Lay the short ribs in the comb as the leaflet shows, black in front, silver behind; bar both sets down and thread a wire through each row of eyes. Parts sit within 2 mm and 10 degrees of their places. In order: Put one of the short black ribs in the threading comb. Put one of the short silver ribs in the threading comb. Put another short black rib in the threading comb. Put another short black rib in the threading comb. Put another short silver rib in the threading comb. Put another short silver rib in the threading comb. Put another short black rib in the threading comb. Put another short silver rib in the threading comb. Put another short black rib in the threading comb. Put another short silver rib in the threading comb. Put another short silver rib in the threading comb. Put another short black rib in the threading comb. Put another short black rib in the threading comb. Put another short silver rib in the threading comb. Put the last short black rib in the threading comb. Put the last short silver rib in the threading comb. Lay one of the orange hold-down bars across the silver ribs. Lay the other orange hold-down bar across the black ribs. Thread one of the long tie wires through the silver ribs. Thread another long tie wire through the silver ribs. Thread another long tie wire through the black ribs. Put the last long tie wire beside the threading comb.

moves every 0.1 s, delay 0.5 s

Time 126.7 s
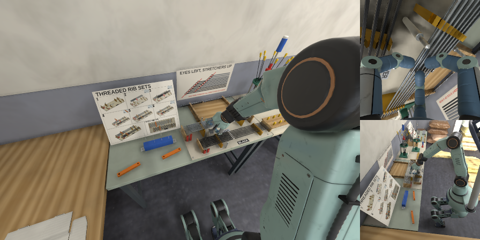C545 R550632371486588546476452584019t500482633i515509633m485509633e548518281 E482545

hold
R500499500
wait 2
R498480506501499500500t500502499i498499499m502499499
R496463514t500504498i495497497m505497497
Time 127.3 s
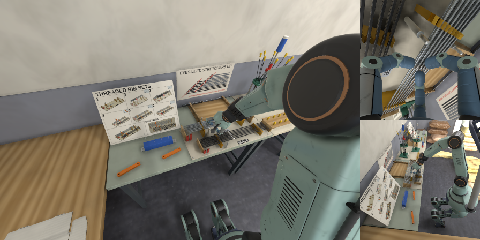C545 R551630370486588546476452584019t500482633i515509633m485509633e548517278 E482545

R498471529502500500500t500502499i498499499m502499499
R501490544504500501500t500503499i496498498m504498498
R502503552506499502500t500499501i501501501m499501501
R501507552507499502500
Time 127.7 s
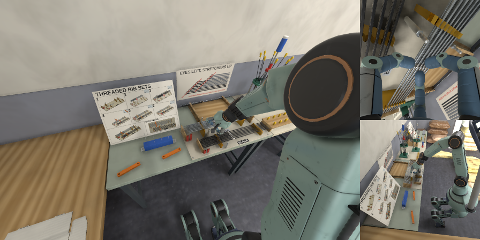C545 R551629370486588546476452584019t500482633i515509633m485509633e547516277 E482545

R498512551507499502500t500499501i502501502m498501502
R494516550505499501500
R491518549504500501500
R490518550504500501500
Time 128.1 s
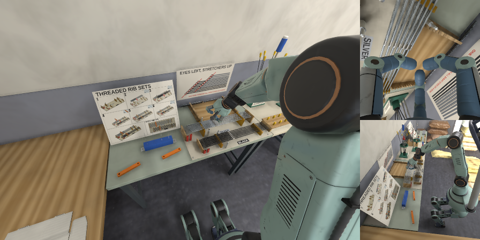C545 R550619384485585550476448582011t500486631i511507631m488507631e548517279 E482545

R490518549505500501500
R489518548505500501500
R490519546504499501500
R491520542503499501500
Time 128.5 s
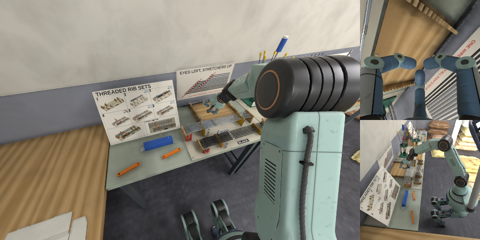C545 R549624406482581555475442578015t500485632i513508633m487508633e550528296 E482545

R493519530
R494516518
R496512511
R498509507
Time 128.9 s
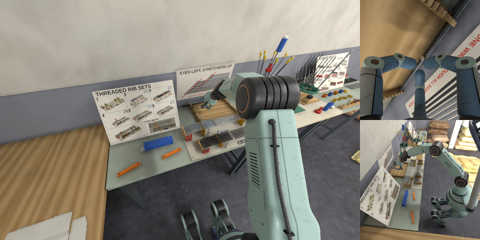C545 R545631427481578559476438575015t500485632i513508633m487508633e550542311 E482545

R499505504
hold
hold
hold
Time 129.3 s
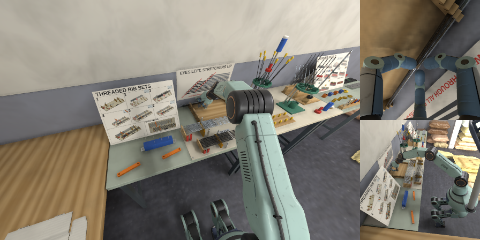C545 R542639439480577560476437573015t500485632i513508633m487508633e550557321 E482545

R500499500t500505500i496497500m505498500
R500499500501500500500
Rt500505500i495497500m505497500
Rt500499500i495498500m505497500
R500499500t500499500i495497500m505497500
R500498500i495497499m505497499
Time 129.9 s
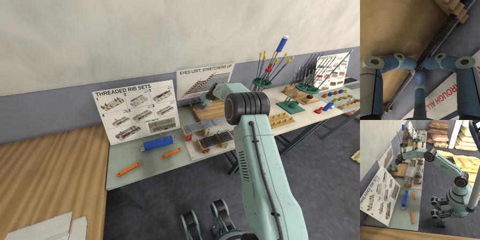C545 R541641440480577561476436573015t500485632i513508633m487508633e550560322 E482545

R500497500t500503499i498499498m502499498
R500497500t500506497i495498495m505498495
hold
Rt500505498
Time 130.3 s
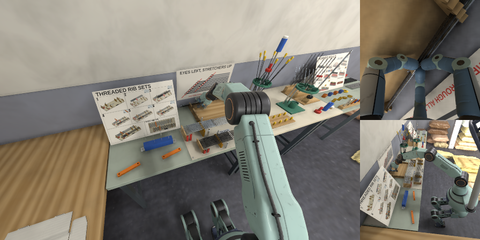C545 R541640440480576561476435572005t500488633i509505633m492505633e550559322 E482545

hold
hold
R500499500
R500498500
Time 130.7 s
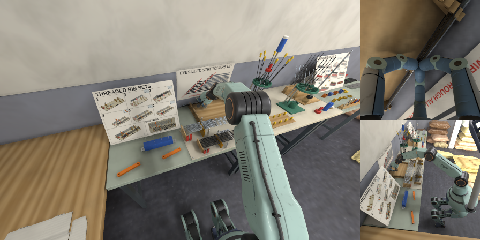C545 R541639440480576561476435572002t500489632i507504633m493504633e550559322 E482545

R500497500
R500497500
hold
hold
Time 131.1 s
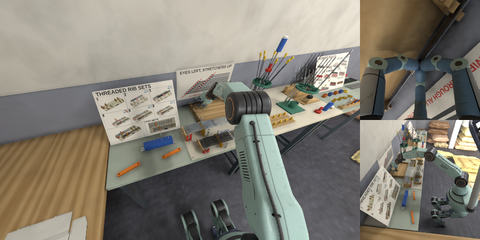C545 R542639440480576561476435572002t500490632i507505633m493505633e550559322 E482545

hold
R500498499
R501495497
R502491494
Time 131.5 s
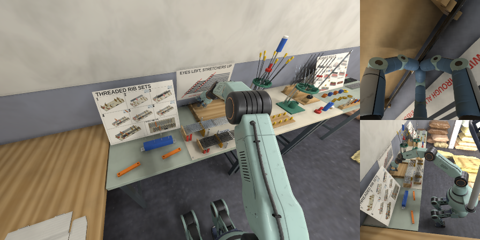C545 R542638440480576561476435572002t500490633i507505633m493505633e550558321 E482545

R503488492
R504484486
R506479480
R510477470499500500500
